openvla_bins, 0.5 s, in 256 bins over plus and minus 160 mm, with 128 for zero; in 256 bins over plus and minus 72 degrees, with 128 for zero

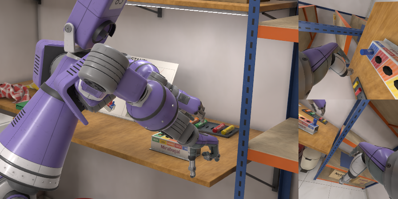R 166 196 1485, 17 90 41, 75 -38 53, 61, tips 15 -5 125, 15 98 125, 6 44 74, -10 40 66. L 180 75 1884, 41 53 74, -81 -16 57, 15, tips 15 -26 124, 15 -68 126, 6 -43 74, -10 -40 66. Base. Camera 1561, 2 -96 -27

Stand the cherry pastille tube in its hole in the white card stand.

128 128 128 128 128 128 162 128 128 128 128 128 128 128 128 128 128 128 128 173 115 224 128 125 128 39 128 128 128 128 128 128 128 128 128 128 128 128 128 128 128
